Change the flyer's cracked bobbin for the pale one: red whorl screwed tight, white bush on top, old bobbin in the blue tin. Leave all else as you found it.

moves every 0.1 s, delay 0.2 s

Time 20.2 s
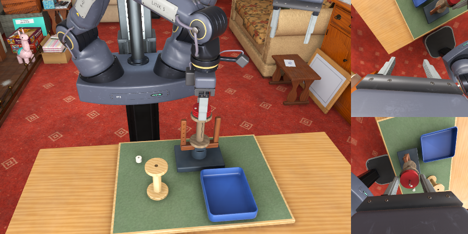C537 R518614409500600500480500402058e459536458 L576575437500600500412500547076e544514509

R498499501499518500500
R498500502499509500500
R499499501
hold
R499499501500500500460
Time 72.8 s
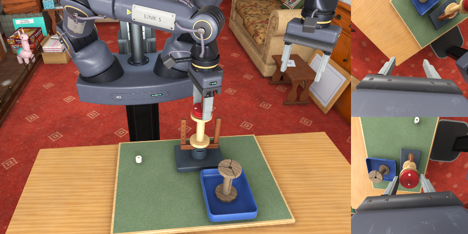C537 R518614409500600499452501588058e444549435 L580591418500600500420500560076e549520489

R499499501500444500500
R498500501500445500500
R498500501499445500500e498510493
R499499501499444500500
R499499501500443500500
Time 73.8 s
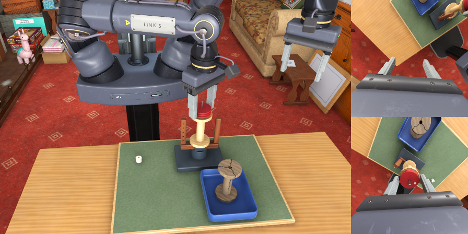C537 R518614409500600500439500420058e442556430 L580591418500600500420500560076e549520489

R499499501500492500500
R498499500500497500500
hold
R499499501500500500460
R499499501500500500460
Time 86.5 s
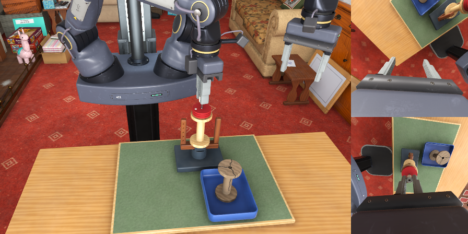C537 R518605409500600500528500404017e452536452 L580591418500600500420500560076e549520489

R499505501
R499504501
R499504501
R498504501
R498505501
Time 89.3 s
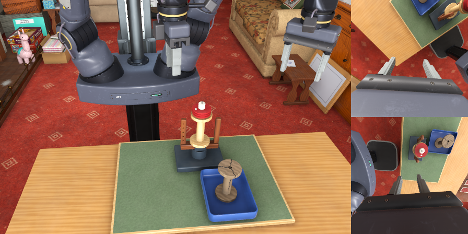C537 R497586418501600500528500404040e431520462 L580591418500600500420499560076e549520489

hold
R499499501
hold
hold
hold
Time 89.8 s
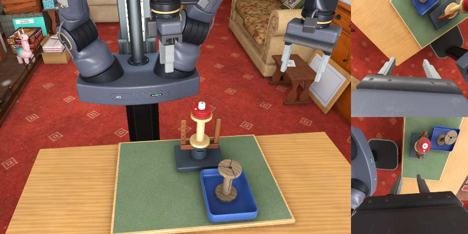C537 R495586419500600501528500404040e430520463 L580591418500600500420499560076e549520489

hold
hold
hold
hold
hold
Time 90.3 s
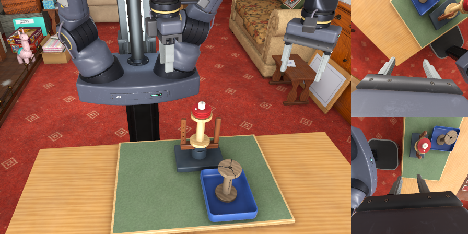C537 R495586419500600500528500404040e430520463 L580591418500600500420500560076e549520489

done
